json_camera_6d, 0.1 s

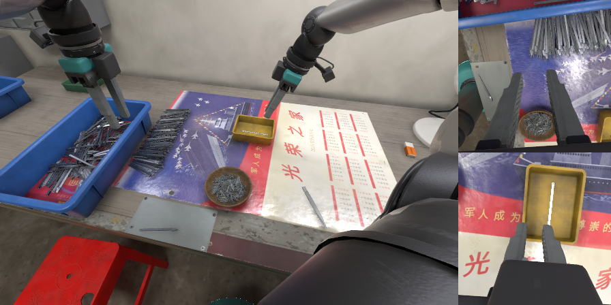R 115 -120 570, -30 59 75, 23 -72 66, 18. L -240 -76 429, 0 68 73, 21 -72 66, 28. Camera 1221, 0 -68 -74
{"right": {"position": [0.115, -0.120, 0.570], "rotation": [-0.927, -0.368, -0.080, 0.227, -0.715, 0.661], "gripper": 0.018}, "left": {"position": [-0.240, -0.076, 0.429], "rotation": [-0.979, -0.149, 0.141, 0.205, -0.720, 0.663], "gripper": 0.028}}

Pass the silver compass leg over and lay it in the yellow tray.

{"right": {"position": [0.116, -0.119, 0.540], "rotation": [-0.928, -0.364, -0.078, 0.223, -0.711, 0.667], "gripper": 0.018}, "left": {"position": [-0.240, -0.077, 0.429], "rotation": [-0.979, -0.150, 0.140, 0.205, -0.720, 0.663], "gripper": 0.028}}
